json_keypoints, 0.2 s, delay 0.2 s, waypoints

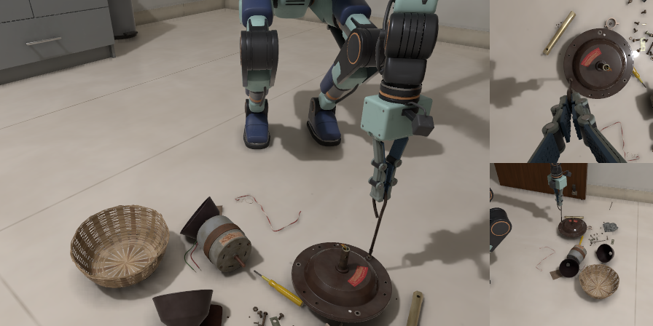R 579 44 217, 5 1 -100, 31 -95 0, 4. Camera 1139 -259 636, -85 7 -53, 8 100 0
{"arm": {"points": [573.3, 42.5, 336.5, 575.2, 55.3, 216.6, 582.8, 32.5, 216.7]}}

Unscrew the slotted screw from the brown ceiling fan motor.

{"arm": {"points": [573.7, 40.3, 335.6, 576.2, 51.6, 215.8, 582.7, 32.7, 215.8]}}
